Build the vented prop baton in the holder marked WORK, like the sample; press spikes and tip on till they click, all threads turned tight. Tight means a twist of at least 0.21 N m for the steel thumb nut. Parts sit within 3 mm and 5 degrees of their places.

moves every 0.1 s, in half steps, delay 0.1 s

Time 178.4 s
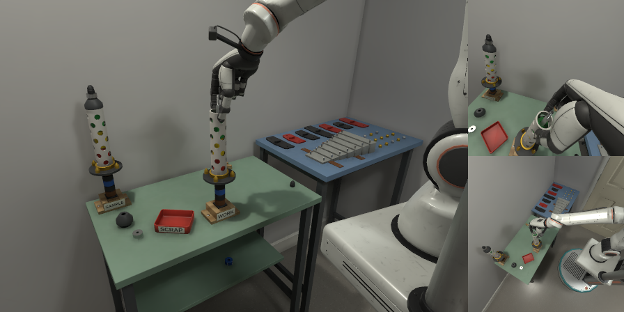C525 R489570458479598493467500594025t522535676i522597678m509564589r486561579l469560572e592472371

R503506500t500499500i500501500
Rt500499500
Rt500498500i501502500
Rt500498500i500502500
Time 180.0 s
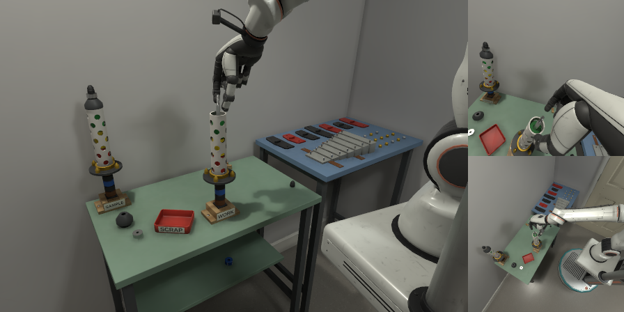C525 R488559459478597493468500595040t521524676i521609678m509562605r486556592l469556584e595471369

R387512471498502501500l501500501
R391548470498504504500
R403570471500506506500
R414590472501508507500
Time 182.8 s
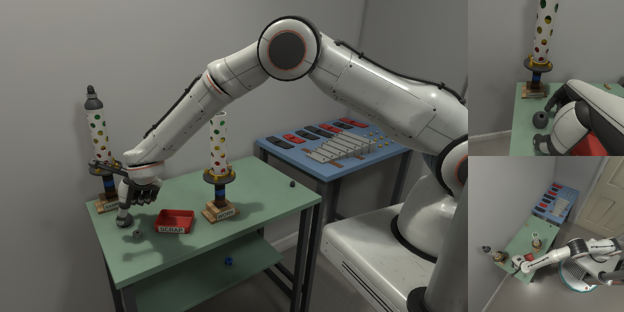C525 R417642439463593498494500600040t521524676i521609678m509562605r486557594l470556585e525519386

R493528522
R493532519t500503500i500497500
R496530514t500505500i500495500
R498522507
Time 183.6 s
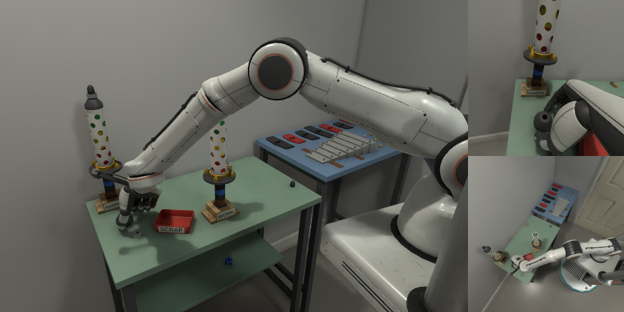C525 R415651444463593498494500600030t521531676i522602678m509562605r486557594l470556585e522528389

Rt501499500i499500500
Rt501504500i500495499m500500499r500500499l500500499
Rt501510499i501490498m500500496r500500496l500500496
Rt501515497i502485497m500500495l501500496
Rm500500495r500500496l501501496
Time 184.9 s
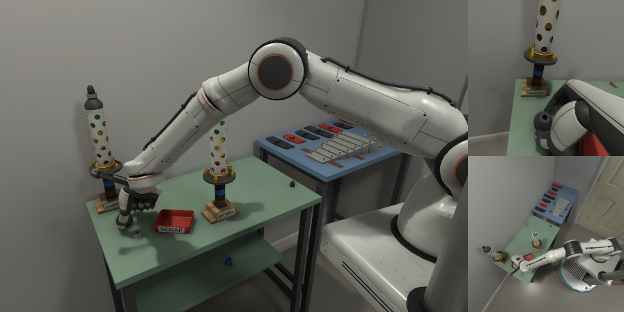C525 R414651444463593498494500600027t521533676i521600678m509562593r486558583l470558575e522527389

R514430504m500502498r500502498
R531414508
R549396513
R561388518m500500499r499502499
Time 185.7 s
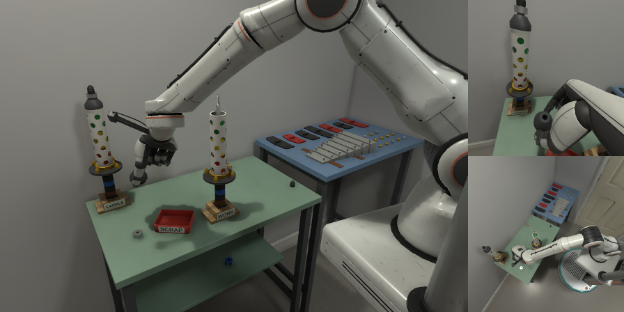C525 R431612449462592498495500600028t521533676i521599678m509564589r485561579l469559572e542497387

R568384514
R570384513
R570382510
R569384509
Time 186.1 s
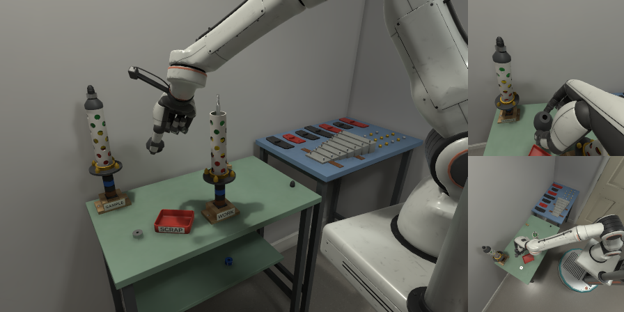C525 R445588453462592498495500600028t521533676i521599678m509564589r485561579l469559572e560483383

R569384509
R573384508
R576386508
R584398508
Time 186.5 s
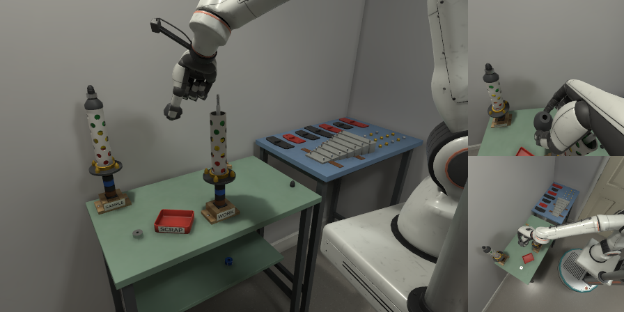C525 R460563455462592498494500600028t521533676i521599678m509564589r485561579l469559572e578475376

R594410510
R596438509
R590468509
R572496506
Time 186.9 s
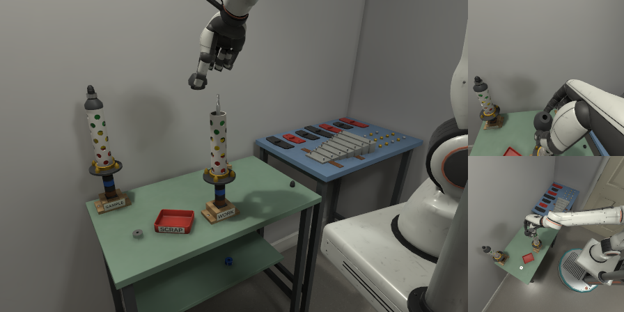C525 R478545457462592498494500600028t521533676i521599678m509564589r485561579l469559572e595471368

R544512504500502497500
R521516503
R508508501
hold
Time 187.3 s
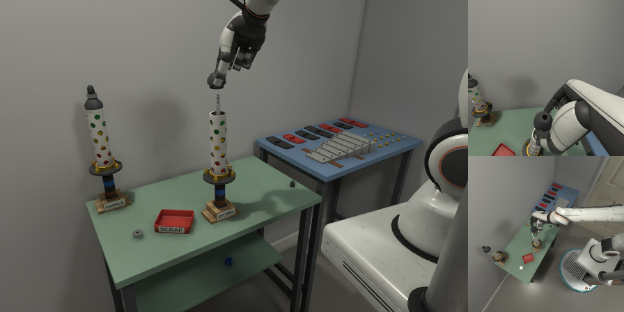C525 R489546458462593498495500600028t521533676i521599678m509564589r485561579l469559572e600471364

R503498500
Rt500515497
hold
hold
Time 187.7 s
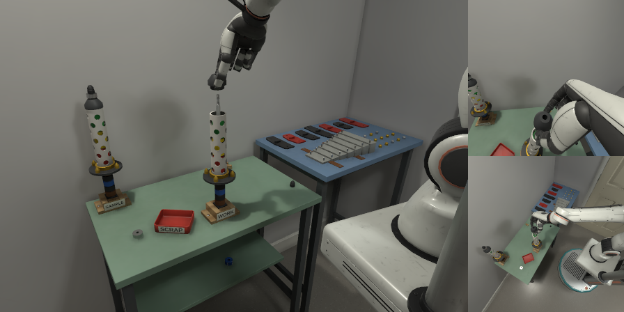C525 R489546458463593498495500600028t521533676i521599678m509564589r485561579l469559572e600471364

hold
hold
hold
R502514499498500501500
R502532499498498504500
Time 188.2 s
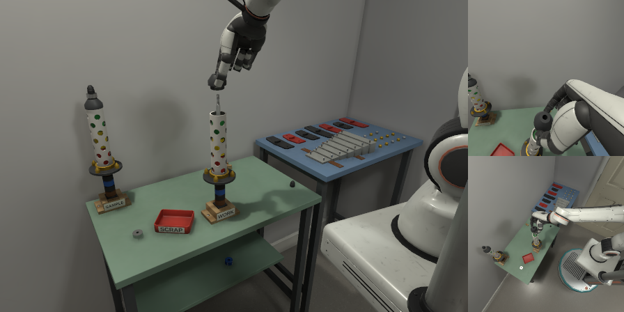C525 R489546458463593498495500600028t520533676i521600678m509564589r485561579l469559572e600471364

R504548499
R504552499
R504556499
R503556500
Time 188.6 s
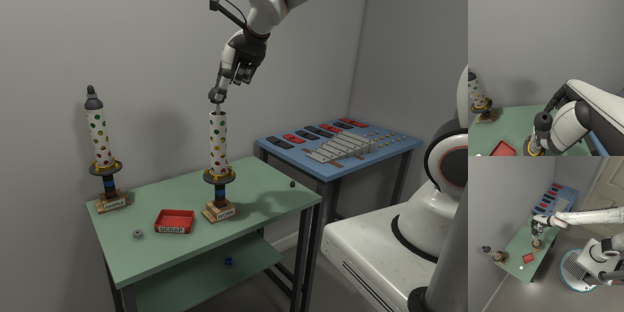C525 R489557458462592497494501600028t520533676i521600678m509564589r485561579l469559572e599471365

R503544500
R503530500t501511498i502488498
R502516499t500504499i500496499
R502508499t500499500i500501500
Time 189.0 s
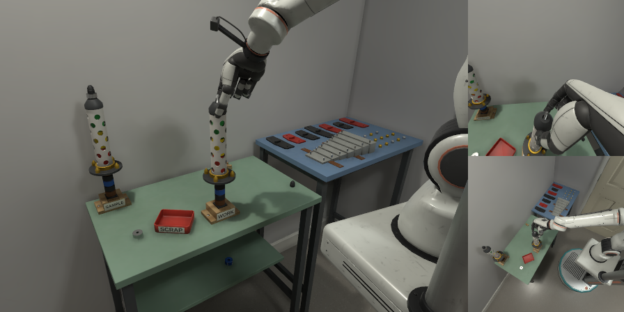C525 R489566458462592497494501600028t520533676i521600678m509564589r485561579l469559572e596471367

Rt500499500i500501500
Rt500498500i500502500
Rt500498500i500502500
Rt501494500i500506500m500499503r500499502l500499502
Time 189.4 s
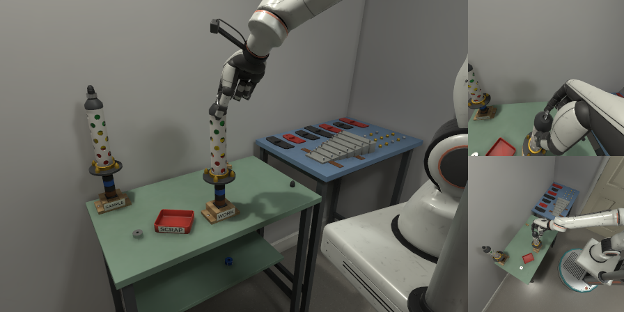C525 R489567458461592497494500600031t519530676i521602678m509564589r485561579l469559572e596471368

Rt501494500i500507500m500499508
Rm500497510r500497509l501497507
Rt501498500m500498510r500498506l501499504
R506498500m500500508l501498508
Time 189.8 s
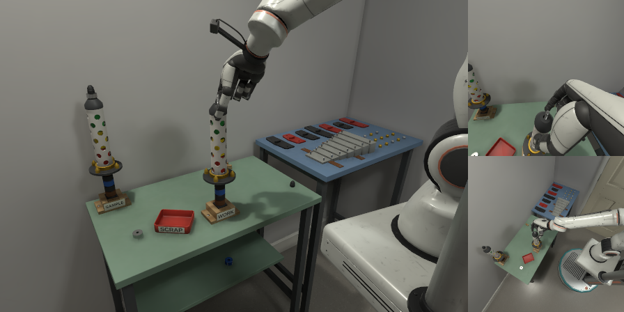C525 R489567458462592497494500600039t520525676i521609678m509561598r486558585l469557577e596471368

R516494500m500501506r500500503l501499506
R527486500
R534474502r500500503
R534468502r500500503l501500501
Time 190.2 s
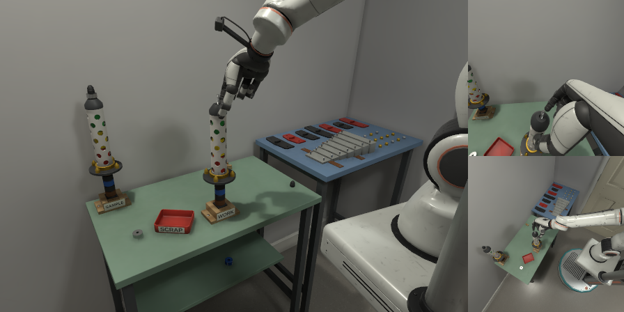C525 R492565458461592497494500600040t521524676i521609678m509562605r486558590l469555584e598471366

R521470500r500500503
R510476499r500500503
R503486500
hold
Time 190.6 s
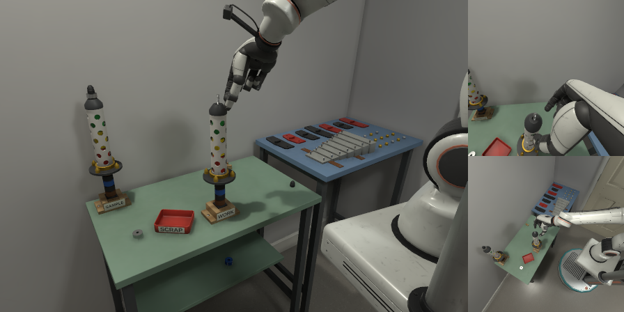C525 R496560458461592497494500600040t521524676i521609678m509562605r486558593l470555584e602471363

hold
R502500499
hold
Rt500495501i501506501m500500506
Rt500484502i505515502m498507532
Rt500471501i507529501m498540562
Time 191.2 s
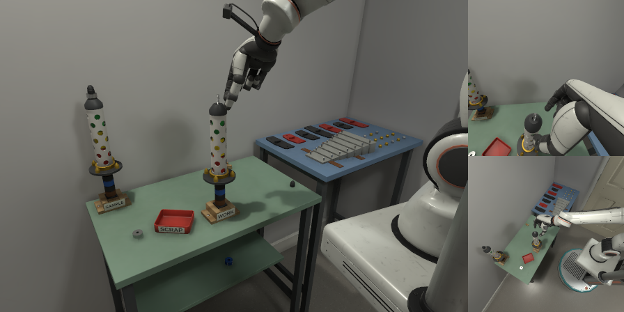C525 R496559458462592497494500600044t521522677i521613679m509561609r486558593l470555584e602471363

Rt500468498i510532498m498575563
Rt500476497i504522497m502571539
Rt500487498i506510498m502551511
Ri503503499m502522500
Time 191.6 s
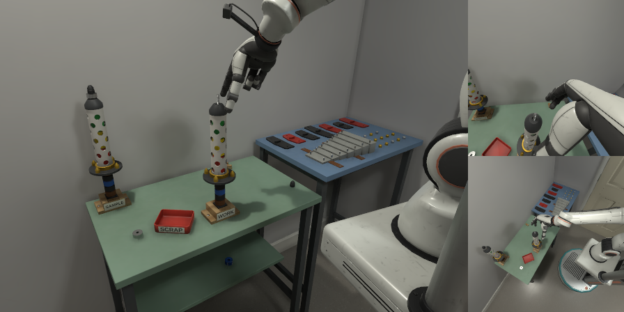C525 R496559458461592497494500600132t521487676i530647677m508634678r486558593l470555584e602471363

hold
R500496500t500504502i501498501m500496500
R489482499t500509501i500493500m500488500
R473466500t500514501i500490500m500488500
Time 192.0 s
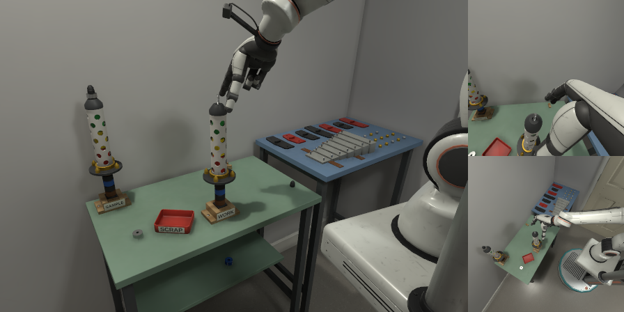C525 R496559458461592497494501600136t521487676i534645678m509645678r486558593l470555584e602471363

R455446500t500514501i500490500m500488500
R439442495500498497500t500512500i500490499m500488500
R421470476502494496500t500512500i500489500m500488500
R408514458502492496500t500511500i500489500m500488500
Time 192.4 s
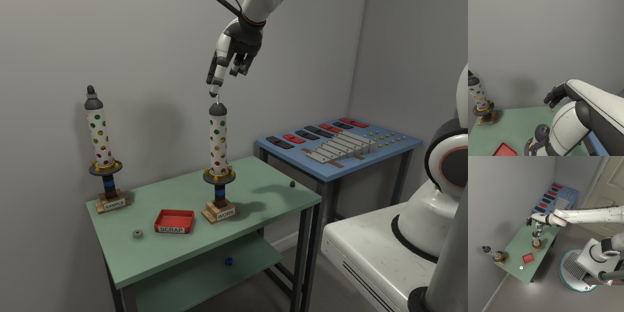C525 R484548457463593497493500600105t521504677i533630678m509629678r486558593l470555584e598471366

R407550446502492496500t500512500i500488500m500488500
R412568442502490496500t500510500i500489500m500488500
R420580442502490496500t500509500i500489500m500488500
R427590447502488496500t500509500i500488500m500488500
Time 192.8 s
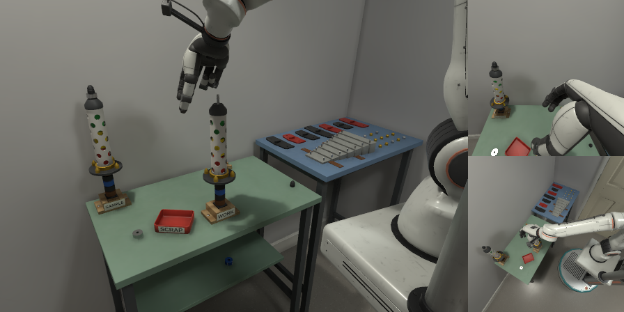C525 R465560446468595496487499599076t521517677i533616678m509614678r486558593l470555584e586473371

R434600452502486493500t500509500i500488500m500488500
R442604458503484492500t500509500i500488500m500488500
R449612463503484492500t500510500i500489500m500495500
R455616467505482490500t500510500i500494500m500496500
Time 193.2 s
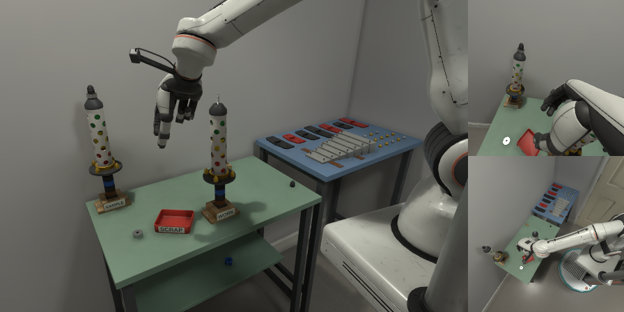C525 R451582436475597496477498597051t521528677i533601678m509599678r486558593l470555584e570477375

R459620472505482488500t500500499i500499500
R465620475505480488500t500504499i500496499m500495499r500500498l500500499
R467620478506480489500t500502500i500499500m500499500r500499500l500500501
R469624480505480488500t500506499i500497499m500498499l500500499
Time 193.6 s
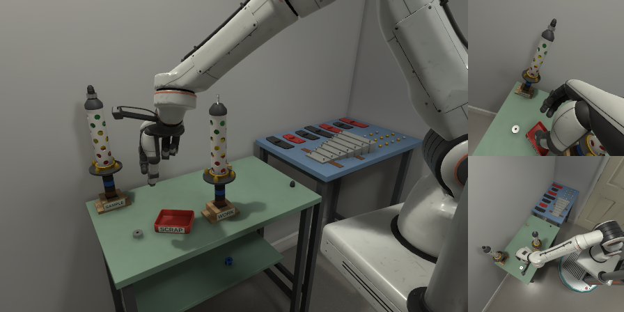C525 R442608430486599497463498593040t521534676i533596678m509595678r486557593l470555584e553486378

R467620481505482488500t501510498i500496499m500497499r500501497l501501497
R470616484506482489500t500499500i500501500m500501500r500500501l501500500
R475598490506484492500t500498501
R478580493503486495500m500503501
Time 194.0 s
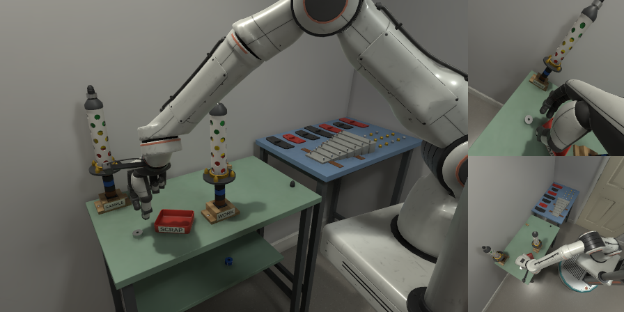C525 R435633426496600500451498587033t522540675i533594677m509594677r486557592l470556583e537501381

R482554500502492496500l500500501
R490532504502496499500
R497512503
R500502500
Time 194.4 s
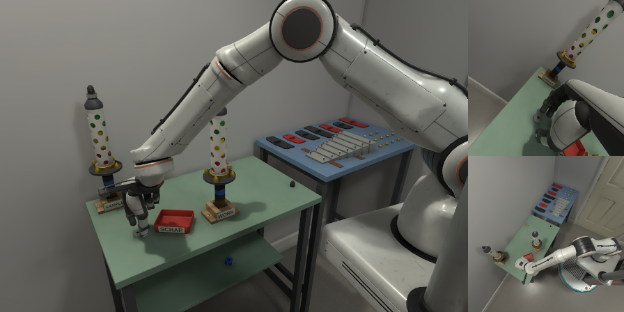C525 R432644426500600501446499584038t521537676i533596678m509596678r486557594l470555585e529510382

hold
hold
hold
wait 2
R494510508
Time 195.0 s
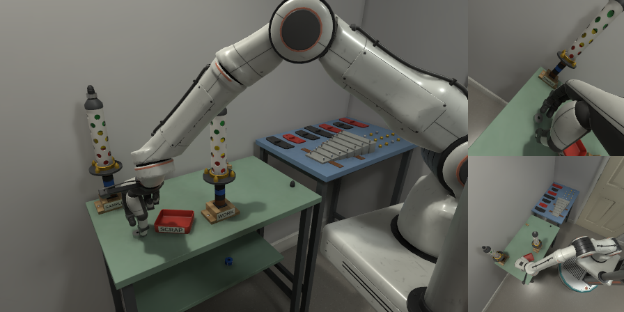C525 R431645426499600501446499584038t521537676i533596678m509596678r486557594l470555585e529511382

R483524514
R485534513
R492530507t500502500i500498500m500498500
R498518501t500505500i500496500m500495500
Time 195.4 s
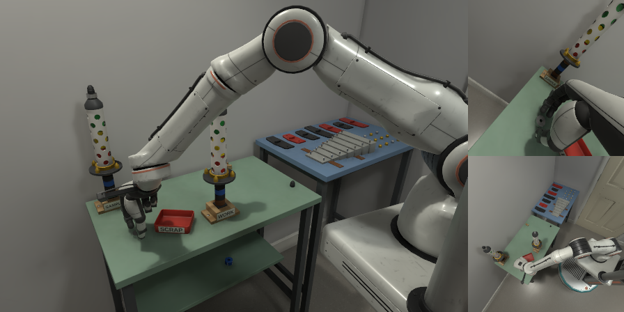C525 R429649428500600501446499584038t521537676i533596678m509596678r486557594l470555585e526516384

R502506499
Rt500504500i500496500m500495500
Rt500503500i500496500m500495500
Rt500503500i500496500m500495500
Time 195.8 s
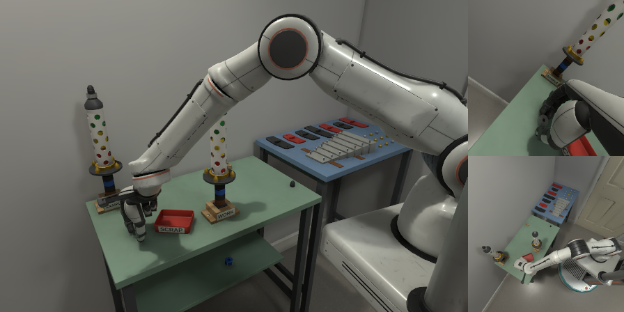C525 R428652428499600501446499584029t522542676i533592678m509591678r486557594l470555585e525518384

Rt500503500i500496500m500495500
Rt500499500i500496500m500499500
Rt500502500i500499500m500499500
Rt500508498i500498499m500497498r500501497l500500498
